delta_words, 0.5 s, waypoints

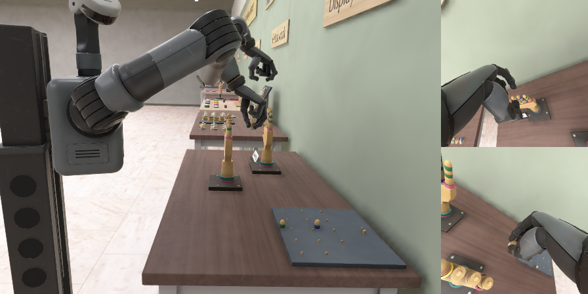R 114 173 1084, -1 100 1, 100 1 -10, 6, tips 17 36 123, 25 59 125, 6 58 124, -13 42 57. L 162 33 1273, 0 100 0, -95 0 -32, 14, tips 17 -25 107, 26 -68 110, 6 -44 75, -13 -40 67. Base. Camera 1156, 1 23 97, 100 -3 0

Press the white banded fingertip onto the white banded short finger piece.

R left 72 up 43 away 64 cw 7 close 6t501508498i500496499m500497499r500500500 L right 0 close 1t500500500i500500500m500500500r500500500 B500500500
